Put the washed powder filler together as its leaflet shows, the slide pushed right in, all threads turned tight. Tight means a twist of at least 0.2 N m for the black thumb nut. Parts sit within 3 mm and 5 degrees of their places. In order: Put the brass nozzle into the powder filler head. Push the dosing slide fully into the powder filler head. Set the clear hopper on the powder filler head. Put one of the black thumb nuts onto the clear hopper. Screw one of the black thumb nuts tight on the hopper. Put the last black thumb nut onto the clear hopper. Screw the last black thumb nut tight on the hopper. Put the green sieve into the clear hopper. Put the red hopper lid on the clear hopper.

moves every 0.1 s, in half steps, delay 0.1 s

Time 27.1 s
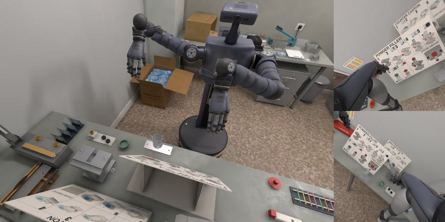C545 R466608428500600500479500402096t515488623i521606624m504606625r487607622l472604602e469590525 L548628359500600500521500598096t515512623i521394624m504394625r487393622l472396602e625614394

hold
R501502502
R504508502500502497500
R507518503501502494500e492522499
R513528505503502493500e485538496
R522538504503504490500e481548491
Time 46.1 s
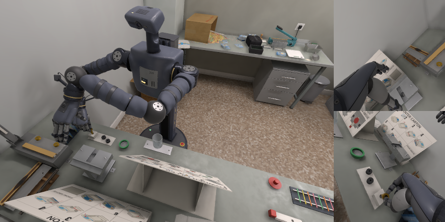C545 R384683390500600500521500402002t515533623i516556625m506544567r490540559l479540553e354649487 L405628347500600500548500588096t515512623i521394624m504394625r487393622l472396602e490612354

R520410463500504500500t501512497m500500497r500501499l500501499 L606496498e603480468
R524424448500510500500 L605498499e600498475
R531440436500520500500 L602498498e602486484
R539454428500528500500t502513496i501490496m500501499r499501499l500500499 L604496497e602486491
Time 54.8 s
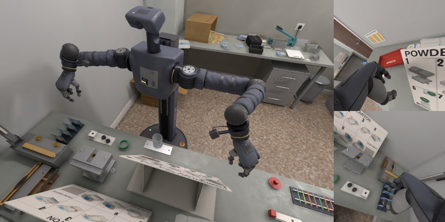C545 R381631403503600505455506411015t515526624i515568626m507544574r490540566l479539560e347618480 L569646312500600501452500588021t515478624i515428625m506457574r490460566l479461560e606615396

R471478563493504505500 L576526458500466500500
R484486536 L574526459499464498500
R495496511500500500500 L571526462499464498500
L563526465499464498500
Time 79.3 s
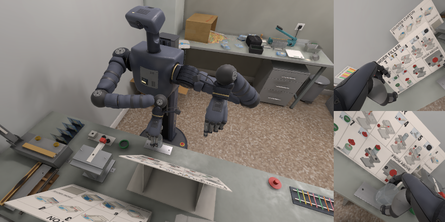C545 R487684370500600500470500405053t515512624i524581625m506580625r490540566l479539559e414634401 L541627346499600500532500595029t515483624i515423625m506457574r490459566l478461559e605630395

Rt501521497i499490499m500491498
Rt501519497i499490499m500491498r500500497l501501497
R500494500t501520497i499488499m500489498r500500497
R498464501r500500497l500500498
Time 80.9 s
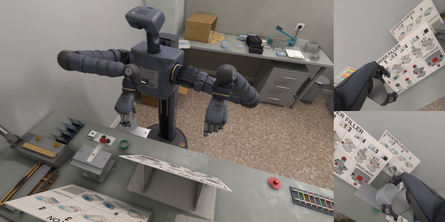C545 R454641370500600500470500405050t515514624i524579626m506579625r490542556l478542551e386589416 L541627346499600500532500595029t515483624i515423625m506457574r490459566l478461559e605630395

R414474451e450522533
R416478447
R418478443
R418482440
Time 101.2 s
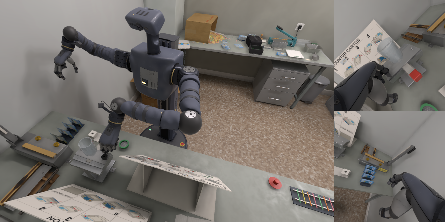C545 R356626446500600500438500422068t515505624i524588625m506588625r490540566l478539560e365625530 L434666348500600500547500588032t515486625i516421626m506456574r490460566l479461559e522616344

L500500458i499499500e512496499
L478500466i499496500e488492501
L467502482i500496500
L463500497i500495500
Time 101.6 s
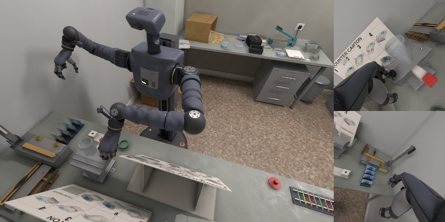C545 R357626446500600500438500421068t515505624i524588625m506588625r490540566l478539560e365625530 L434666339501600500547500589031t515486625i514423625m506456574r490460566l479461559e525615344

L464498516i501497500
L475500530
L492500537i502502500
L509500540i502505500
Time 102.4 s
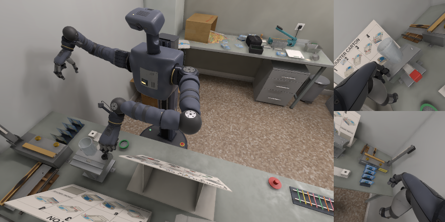C545 R356626446500600500438500422068t515505624i524588625m506588625r490540566l478539560e364625530 L434666347500600500547500588032t515486625i516422625m506456574r490460566l479461559e522616344

L500502458i499499500e512496499
L478502466i499496501
R497502502 L467500484i499495501
L464500498i500494501
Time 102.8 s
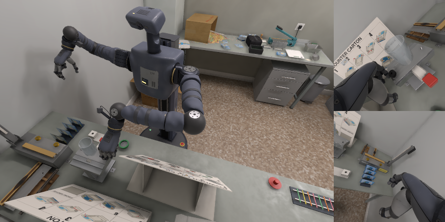C545 R357626446500600500438500421068t515505624i524588625m506588625r490540566l478539560e365625530 L434666339501600500547500589031t515486625i514423625m506456574r490460566l479461559e525615344

L466500514i501497500
L476500529i502500500
L492500537i502503499
L509500540i502505499
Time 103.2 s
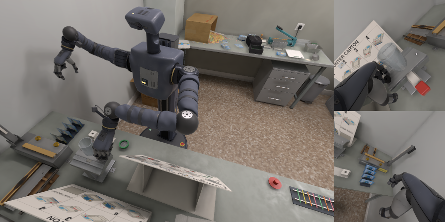C545 R356626446500600500438500422068t515505624i524588625m506588625r490540566l478539560e365625531 L428666342501600500547500588036t515486625i514414626m506456574r490460566l479461559e519616345

L530500532i501508499
L544500517i500508500e535492497
L540500487
L522498462i499500501
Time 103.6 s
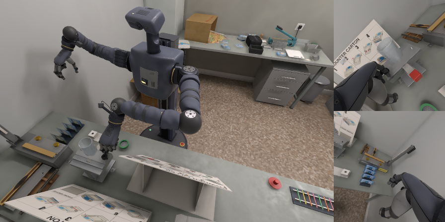C545 R356626446500600500438500422068t515505624i524588625m506588625r490540566l478539560e365625531 L434666347500600500547500588032t515486625i516422625m506456574r490460566l479461559e522615344

L500500458
L480502465i498495500
L466502480i499492500
L463502492i500491500
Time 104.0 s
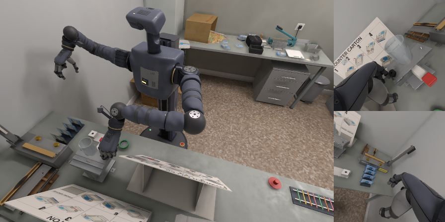C545 R357626446500600500438500421068t515505624i524588625m506588625r490540566l478539560e365625530 L433666339501600500546500589032t515486625i513423625m506456574r490460566l479461559e524616344

R497502500 L472500503i501494500
Li502498500
Li501502500
Li500503500
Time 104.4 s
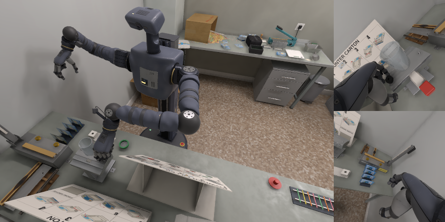C545 R356626446500600500438500422068t515505624i524588625m506588625r490540566l478539560e365625531 L429666339501600500547500588035t515486625i515417625m506456574r490460566l479461559e521616344

Li500504500
Li500504500
L496500508i500504500
L490500520i500504500
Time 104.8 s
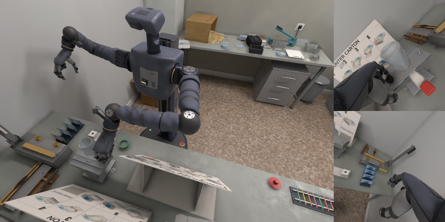C545 R356626446500600500438500422068t515505624i524588625m506588625r490540566l478539560e365625531 L429666339501600500547500588034t515486625i515418625m506456574r490460566l479461559e521616344

L490500531i500505500
L499502540i501507500
L518502539i501510500
L541500530i500511500e528494497
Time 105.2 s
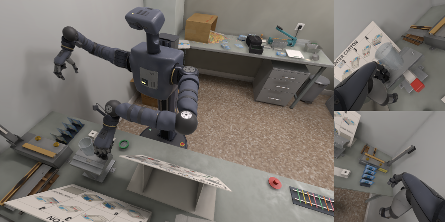C545 R356627446500600500438500422068t515505624i524588625m506588625r490540566l478539560e365625531 L428666346500600500547500588035t515486625i515417625m506456574r490460566l479461559e518616345

L547498504i499507500e538490498
L531500471i500499500
L507500458i500496500
L486500463i500496500
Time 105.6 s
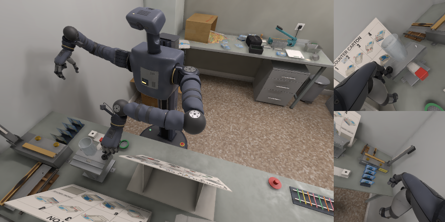C545 R357626446500600500438500421068t515505624i524588625m506588625r490540566l478539560e365625530 L436666343500600500547500588030t515486625i515426625m506456574r490460566l479461559e526615344

L474500474i500494500
L464500487i500492501
L462500505
L469500522i502498500
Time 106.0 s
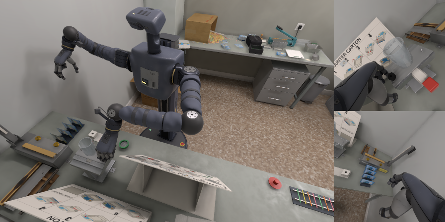C545 R357626446500600500438500421068t515505624i524588625m506588625r490540566l478539560e365625530 L431666339501600500546500589034t515486625i514418626m506456574r490460566l479461559e523616344

L483500534
L499500540i501504500
L520500535i500505500
L540500525i500506500
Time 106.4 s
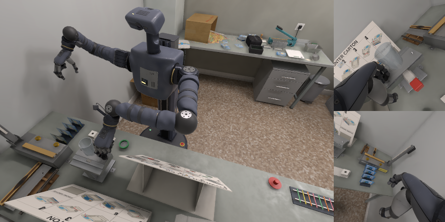C545 R356626446500600500438500422068t515505624i524588625m506588625r490540566l478539560e365625531 L429666347500600500547500588035t515486625i516416626m506456574r490460566l479461559e519616345

L543500501i499506500e539494497
L532500470e538494498
L511500457i499500500e522498499
L488500462
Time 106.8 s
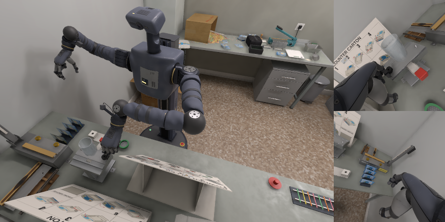C545 R357626446500600500438500422068t515505624i524588625m506588625r490540566l478539560e365625531 L436666344500600500547500588031t515486625i515424626m506456574r490460566l479461559e525615344

L471500474i499495500
L464500487i500494500
L469500498i501494500
L482500506i502498500
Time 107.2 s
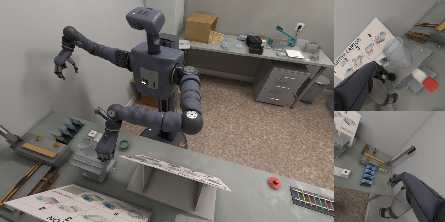C545 R357626446500600500438500421068t515505624i524588625m506588625r490540566l478539560e365625530 L431666338501600500547500588033t515486625i513419625m506456574r490460566l479461559e523616344

hold
Li501502500
hold
L496500508i501504500
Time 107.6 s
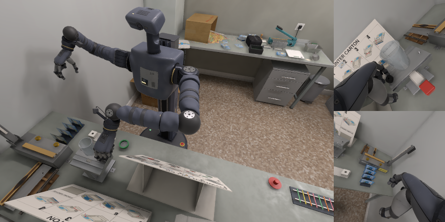C545 R356626446500600500438500422068t515505624i524588625m506588625r490540566l478539560e365625530 L430666339501600500547500588034t515486625i515417625m506456574r490460566l479461559e521616344

L489500523
L484500529i500505500
L483500524i500507500
L490498497i500508500
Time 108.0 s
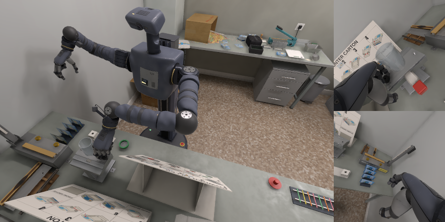C545 R356626446500600500438500422068t515505624i524588625m506588625r490540566l478539560e365625530 L427667343500600500547500588034t515486625i516418625m506456574r490460566l479461559e518616345

L505498455i500502500
L530500452i499499500e537496496
L556502489e554492496
L547500518i500498500e545496497
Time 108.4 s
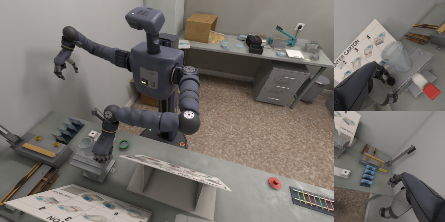C545 R356626446500600500438500422068t515505624i524588625m506588625r490540566l478539560e365625531 L433667337501600500547500588032t515486625i515422625m506456574r490460566l479461559e524615344

L514498520
L483498510
L467500499
L464500508
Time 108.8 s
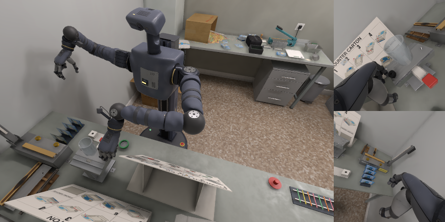C545 R357626446500600500438500422068t515505624i524588625m506588625r490540566l478539560e364625530 L433666339501600500546500589033t515486625i514419625m506456574r490460566l479461559e525615344

L470500524i502502500
L475498530i502505500
L479500525i502508500
L490500497i501509500
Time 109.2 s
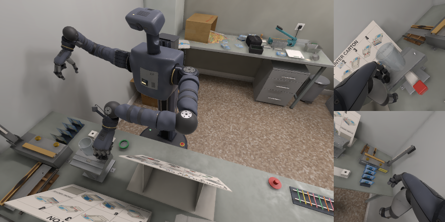C545 R356626446500600500438500422068t515505624i524588625m506588625r490540566l478539560e364625530 L426666344501600500547500588033t515486625i515420625m506456574r490460566l479461559e517616345

L506500454i500502500
L530500452i499499500
L555500491e555498495
L547500518e545492497
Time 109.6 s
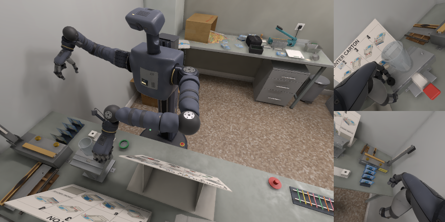C545 R356626446500600500438500422068t515505624i524588625m506588625r490540566l478539560e365625531 L432666337501600500547500588032t515486625i515422625m506456574r490460566l479461559e524616344

L514500520i500499500e512498499
L483500510e481498501
L467500499e470496502
L464500508
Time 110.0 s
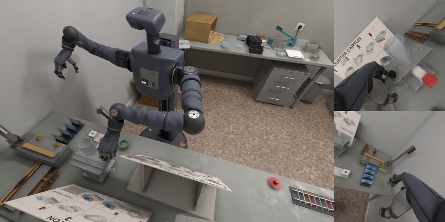C545 R357626446500600500438500421068t515505624i524588625m506588625r490540566l478539560e365625530 L433667339501600500546500589033t515486625i513420625m506456574r490460566l479461559e525615344

L470498524
L476498532i503505501
L480498527
L486500515i502509500
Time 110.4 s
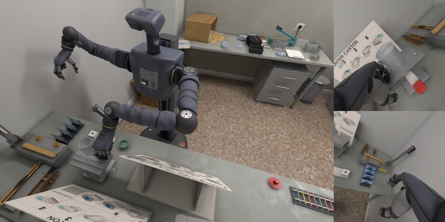C545 R356626446500600500438500422068t515505624i524588625m506588625r490540566l478539560e364625530 L427666343500600500547500588034t515486625i515417626m506456574r490460566l479461559e518615345

Li500503500
Li499500500
Li499498500
hold
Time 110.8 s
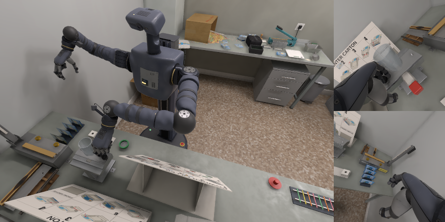C545 R356626446500600500438500422068t515505624i524588625m506588625r490540566l478539560e364625530 L426667344500600500547500588032t515486625i515422626m506456574r490460566l479461559e516616345

L503498483
L511498450
L530500452
L555502491
L549500517
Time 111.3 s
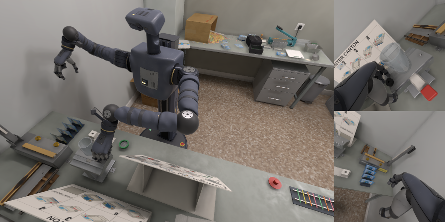C545 R356626446500600500438500422068t515505624i524588625m506588625r490540566l478539560e364625530 L429666337501600500547500588033t515486625i515421626m506456574r490460566l479461559e521616344

L516498518
L483500510e481490501
L467502502e471492501
L464500508
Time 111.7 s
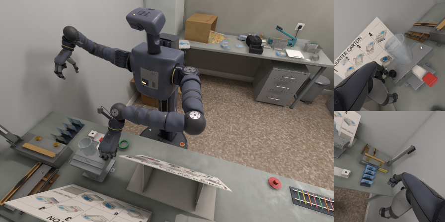C545 R357626446500600500438500422068t515505624i524588625m506588625r490540566l478539560e364625530 L434666340500600500547500588033t515486625i514420626m506456574r490460566l479461559e525616344

L470498524
L476500529i502505500
L479500525i502509500
L488500501i502511500
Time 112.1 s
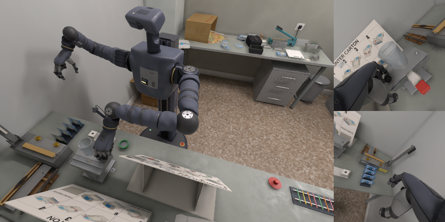C545 R356626446500600500438500422068t515505624i524588625m506588625r490540566l478539560e365624531 L427667343501600500547500588035t515486625i515417626m506456574r490460566l479461559e517616345

L506500457i501505499
L530500452i499499500
L555500488i499497500
L547498518
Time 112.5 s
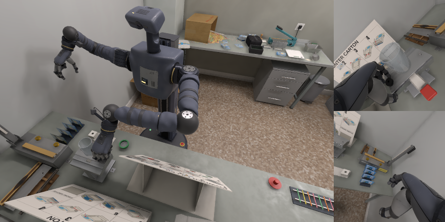C545 R356626446500600500438500422068t515505624i524588625m506588625r490540566l478539560e365624531 L431667337501600500547500588032t515486625i515423625m506456574r490460566l479461559e524616344

L514498520e510490500
L483500510e481492501
L467500499
L463500507
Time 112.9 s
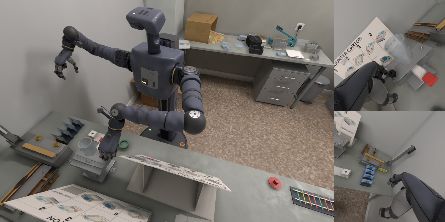C545 R357626446500600500438500422068t515505624i524588625m506588625r490540566l478539560e365625530 L434666340501600500547500588032t515486625i514422625m506456574r490460566l479461559e525615344

L466500524i502499501
L470498534
L476498529i503507500
L483500507i502508500
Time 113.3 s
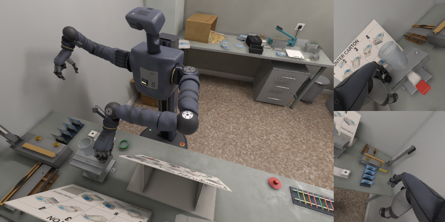C545 R356626446500600500438500421068t515505624i524588625m506588625r490540566l478539560e365625530 L428666342500600500547500588035t515486625i514415626m506456574r490460566l479461559e518616345

L487500475i500503500
L487500468i499500500
L490502483
hold
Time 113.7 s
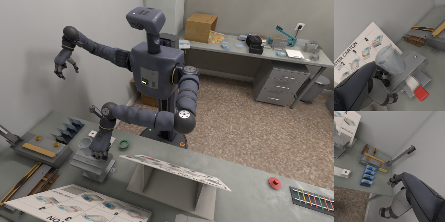C545 R357626446500600500438500422068t515505624i524588625m506588625r490540566l478539560e365625531 L425666340500600500547500588032t515486625i515422626m506456574r490460566l479461559e516616345

Li500499500
hold
L504500495500492500500t500495500i500505500
L509498489500480500500
